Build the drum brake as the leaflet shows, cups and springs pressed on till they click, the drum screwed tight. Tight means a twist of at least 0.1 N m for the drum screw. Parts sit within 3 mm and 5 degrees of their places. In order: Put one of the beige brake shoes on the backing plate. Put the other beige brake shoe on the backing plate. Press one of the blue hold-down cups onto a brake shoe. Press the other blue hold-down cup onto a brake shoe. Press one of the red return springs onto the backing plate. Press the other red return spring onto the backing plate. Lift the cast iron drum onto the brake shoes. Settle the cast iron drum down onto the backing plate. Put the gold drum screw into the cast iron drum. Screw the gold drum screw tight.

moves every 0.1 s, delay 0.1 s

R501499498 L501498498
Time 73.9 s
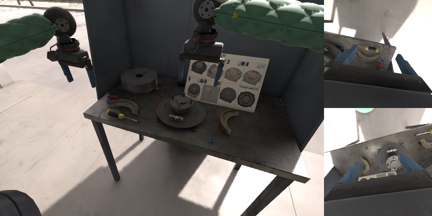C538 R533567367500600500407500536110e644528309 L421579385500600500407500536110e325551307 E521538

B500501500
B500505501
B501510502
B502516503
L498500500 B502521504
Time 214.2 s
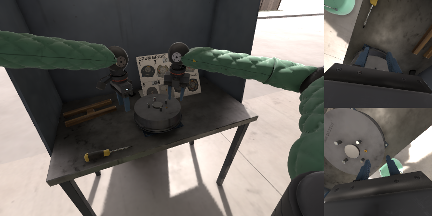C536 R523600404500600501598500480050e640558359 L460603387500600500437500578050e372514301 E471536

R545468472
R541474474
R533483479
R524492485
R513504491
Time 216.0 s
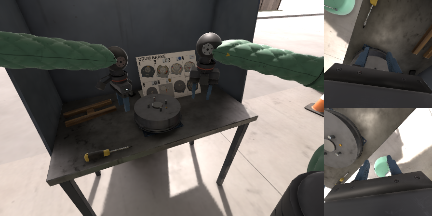C536 R543592392500600500598500480050e658556342 L459603388500600500437500578050e372514301 E471536

done
